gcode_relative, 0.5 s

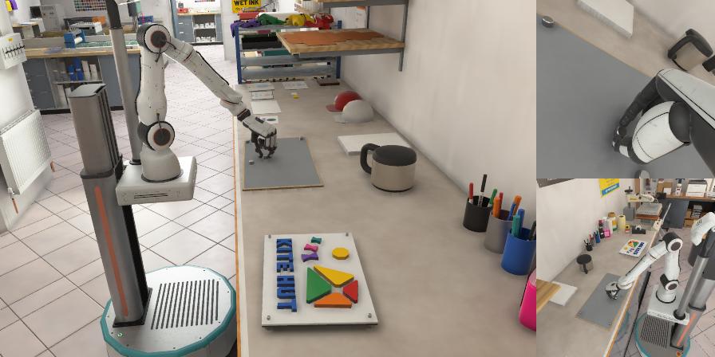R 496 160 31, 1 0 -100, 96 -27 1, 6, tips 22 47 176, 22 86 178, 9 62 103, -14 57 91, -30 56 82. Base. Camera 379 -1636 764, 6 90 -43, 100 -9 -4

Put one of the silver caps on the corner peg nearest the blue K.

G91 G1 X-3.5 Y-60.8 Z36.9 A-0.1 B0.0 C1.2 S0.0
M100 (thumb) -0.5 0.9 0.5
M100 (index) -0.2 -1.1 0.2
M100 (middle) 0.2 0.5 -6.5
M100 (ring) 0.1 1.0 -6.3
M100 (little) -0.7 1.6 -4.6
